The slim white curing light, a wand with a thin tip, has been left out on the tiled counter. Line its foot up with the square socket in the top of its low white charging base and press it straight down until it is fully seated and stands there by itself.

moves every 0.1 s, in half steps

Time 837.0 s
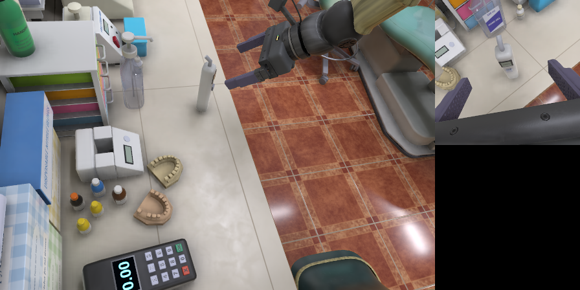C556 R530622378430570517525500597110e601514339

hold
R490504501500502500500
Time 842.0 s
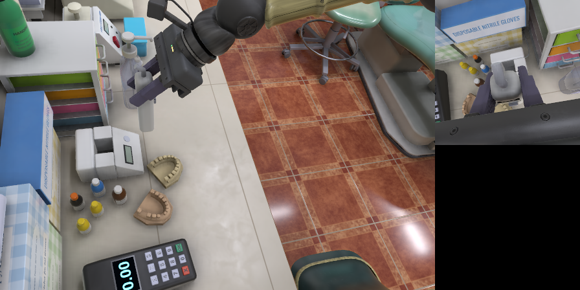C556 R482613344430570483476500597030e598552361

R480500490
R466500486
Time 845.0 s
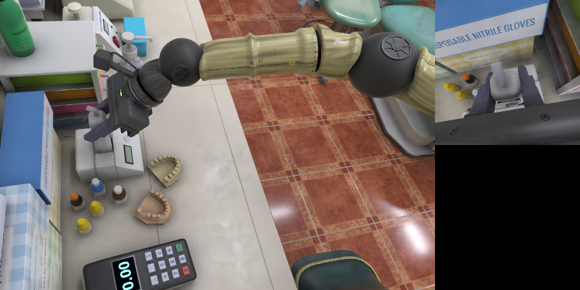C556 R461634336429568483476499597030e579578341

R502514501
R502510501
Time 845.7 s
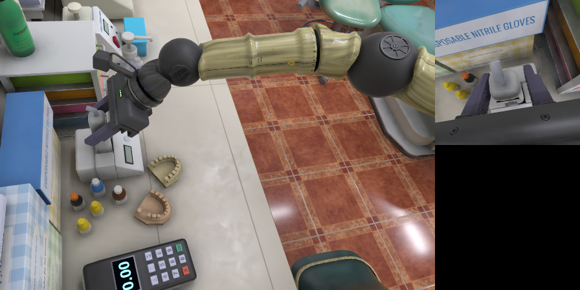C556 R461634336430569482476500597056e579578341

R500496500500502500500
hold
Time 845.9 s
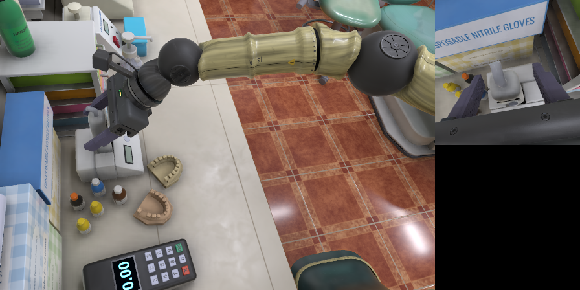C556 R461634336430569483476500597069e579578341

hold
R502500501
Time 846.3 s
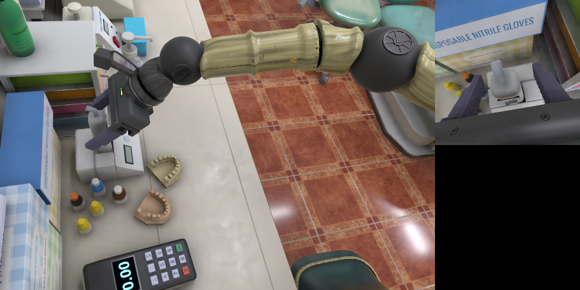C556 R462633336430569483477500597069e579576342

R528472508
R539460510
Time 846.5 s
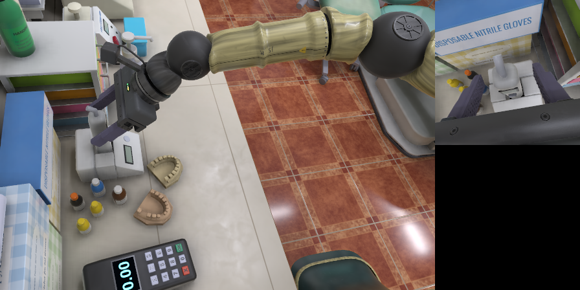C556 R465629337430569483477500597069e582572346

R549452511500498500500e542430549
R558450512
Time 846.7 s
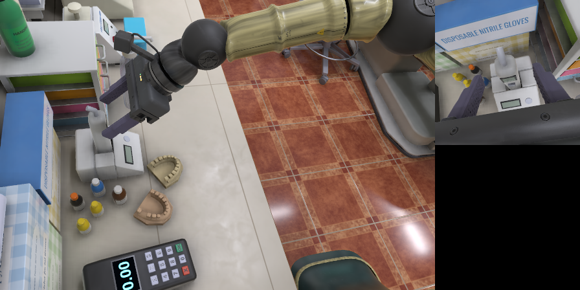C556 R471624338429569483476499597069e586565352

R563452515
R563456515
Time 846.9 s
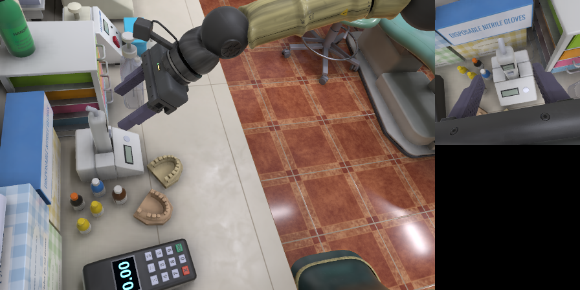C556 R478619340430569483476500597069e592556357

R558462512
R552470511
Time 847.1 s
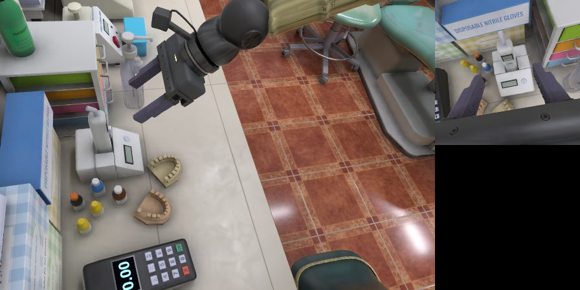C556 R484615342430569483476500597069e598550361

R538478507
R525486506
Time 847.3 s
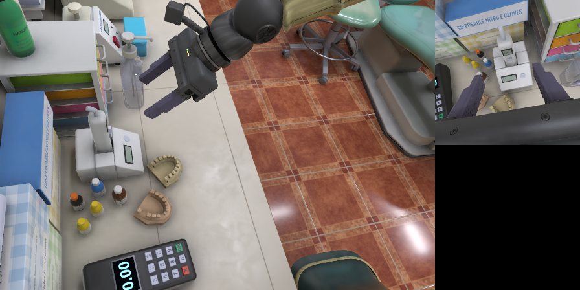C556 R488613342430569483476500597069e602546363

R511492502
hold
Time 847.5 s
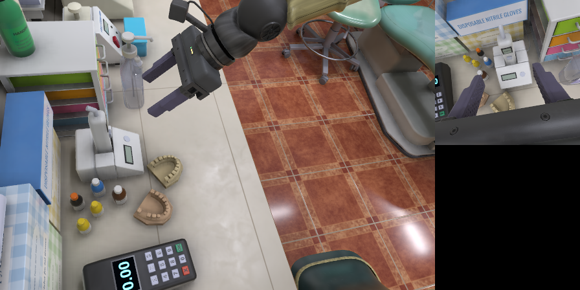C556 R489612343430569483476500597069e603544363

hold
R500500500
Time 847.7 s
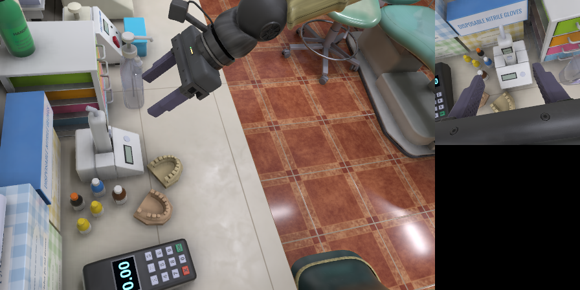C556 R489612343430569483476500597069e603544363

hold
hold
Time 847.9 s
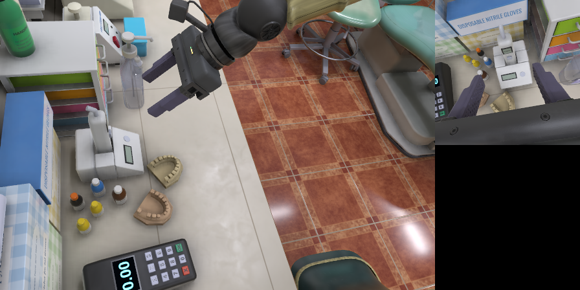C556 R489612343430569483476500597069e603545363

hold
hold
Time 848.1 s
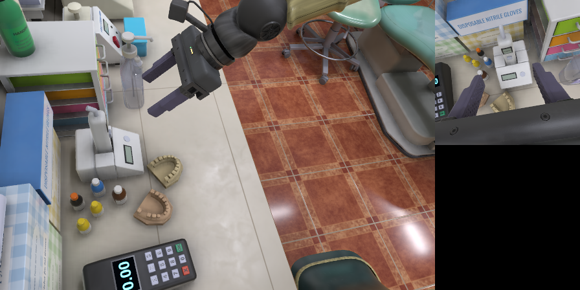C556 R489612343430569483476500597069e603545363

done
